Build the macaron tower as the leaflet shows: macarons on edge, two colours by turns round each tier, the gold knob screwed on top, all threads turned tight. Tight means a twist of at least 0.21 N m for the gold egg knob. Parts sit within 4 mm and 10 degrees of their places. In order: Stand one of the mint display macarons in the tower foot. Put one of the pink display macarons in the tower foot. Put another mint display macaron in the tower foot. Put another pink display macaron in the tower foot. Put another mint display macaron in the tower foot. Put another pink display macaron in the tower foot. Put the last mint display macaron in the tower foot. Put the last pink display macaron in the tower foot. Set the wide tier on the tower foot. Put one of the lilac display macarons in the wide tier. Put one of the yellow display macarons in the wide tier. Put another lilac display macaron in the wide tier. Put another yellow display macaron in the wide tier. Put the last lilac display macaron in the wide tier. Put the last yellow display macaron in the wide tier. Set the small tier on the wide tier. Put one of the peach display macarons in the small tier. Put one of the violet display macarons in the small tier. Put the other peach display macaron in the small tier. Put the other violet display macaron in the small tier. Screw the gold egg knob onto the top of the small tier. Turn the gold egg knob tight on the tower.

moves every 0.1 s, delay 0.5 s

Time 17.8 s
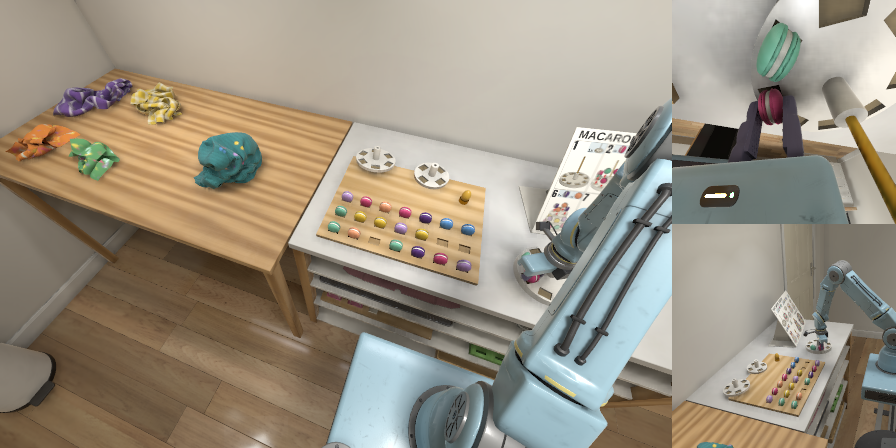C555 R628672326500600500599500516024e594549306

R500491500
R499482500500500500504
R494474502500499500500e487483489
R487471505500497500500
R471477510500491500500
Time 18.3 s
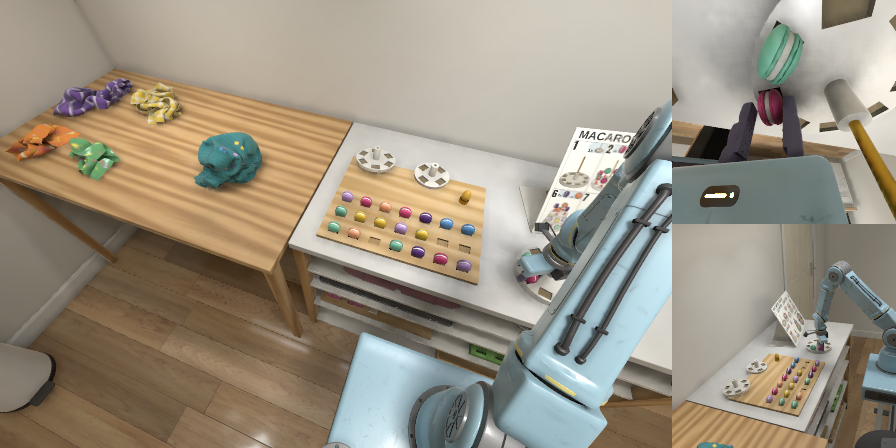C555 R628672326500600500599500516032e594549306

R454486516500486500500
R445493519499481500500
R442497520499477500500
R441500520500475501500
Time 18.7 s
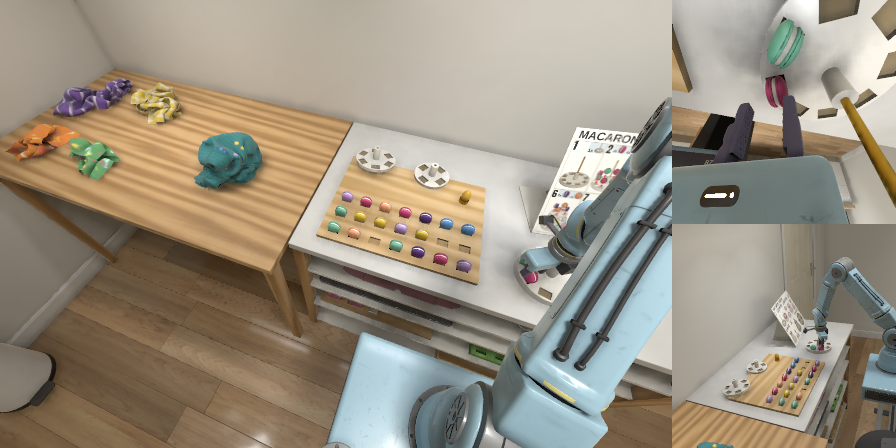C555 R625662328500600500598499518036e588542302

R441500520500475501500
R442500519500476500500
R441500520500476500500
R442500520500476500500e474501504
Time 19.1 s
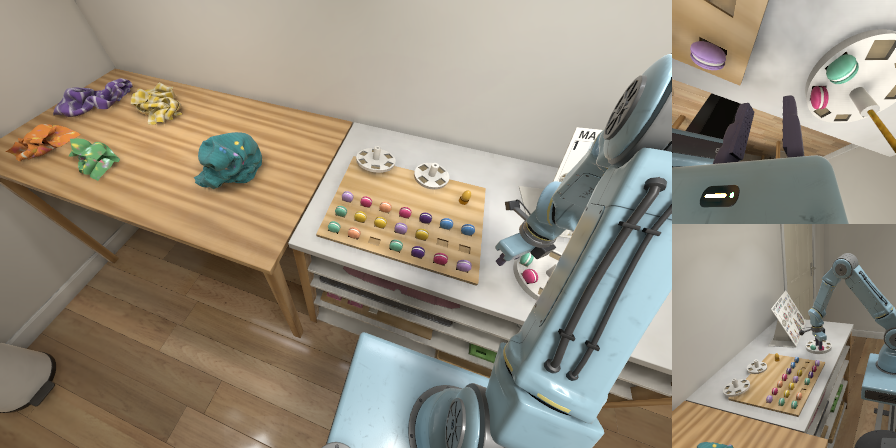C555 R603657335501600500590500544036e574538302

R442500520500476501500
R443501520500479501500
R446504519500483500500
R455509515500489500500
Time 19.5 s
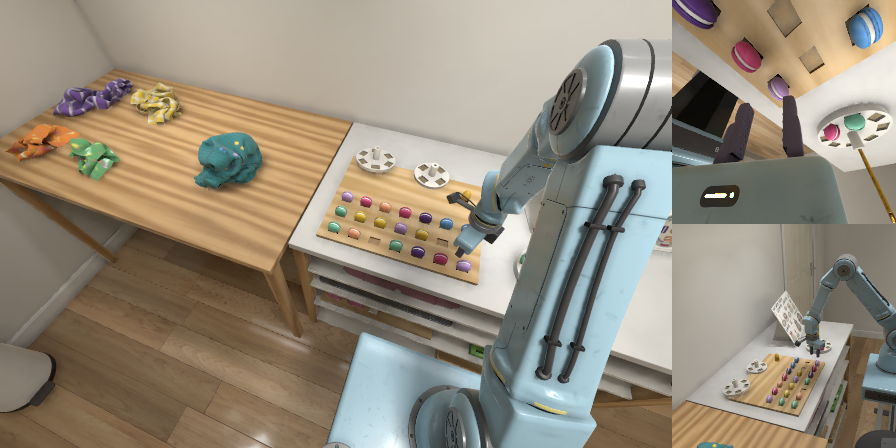C555 R577657344500600500567500574036e560537305

R468513511500495500500
R483514506
R494512502
R500506500
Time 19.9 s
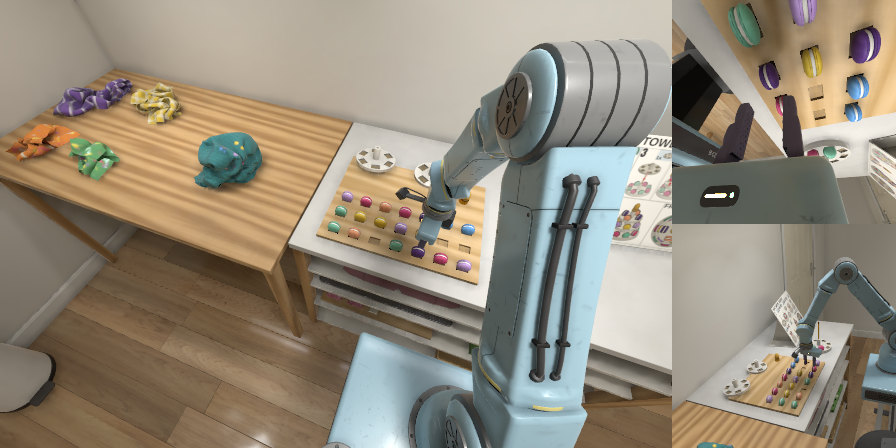C555 R552658353500600500540500592036e548539308

hold
hold
hold
hold
